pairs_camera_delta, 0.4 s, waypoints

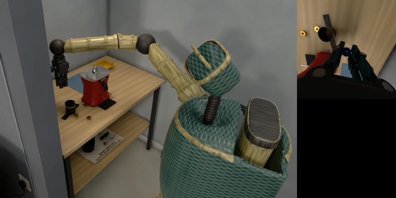R -515 -92 1501, -10 82 57, -74 -44 50, 21. Base. Camera 991, 10 -81 -57

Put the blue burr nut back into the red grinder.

position x=+77 y=-85 z=-18 rotation rx=+4.5 ry=-35.3 rz=-25.1 grip=-6 | base forward=+0 left=+0 turn_left=+0.0
